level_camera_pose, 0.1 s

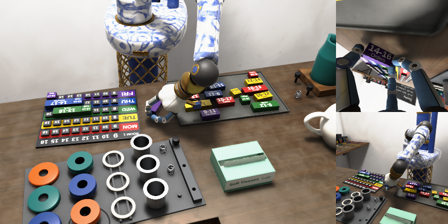R -39 685 762, -57 79 23, -37 -1 -93, 47, tips 0 -76 147, 8 5 147, -8 5 147. Base. Camera 706, 1 66 75, 100 -1 0
R490671441443579523463499407047t500500500i500500500m500500500 B500500500

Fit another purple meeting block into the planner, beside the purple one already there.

R490671441443579523463499407045t500506501
